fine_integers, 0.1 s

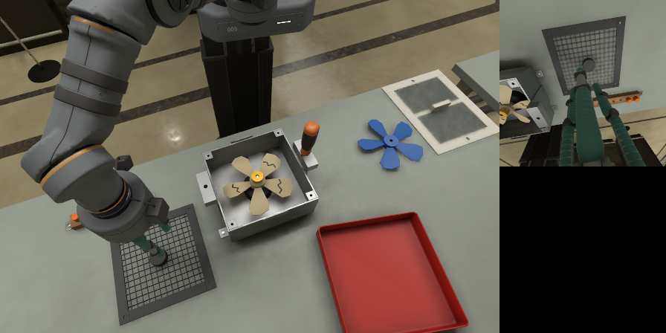R 610 -255 115, 1 0 -100, 71 -70 1, 45. Base. Camera 807 -63 687, -50 4 -86, 15 99 -4
61019,-25528,11483,28902,12158,165,4451,0,0,0

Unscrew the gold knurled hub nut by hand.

59488,-22749,14301,31034,4790,-43,4453,0,5,0
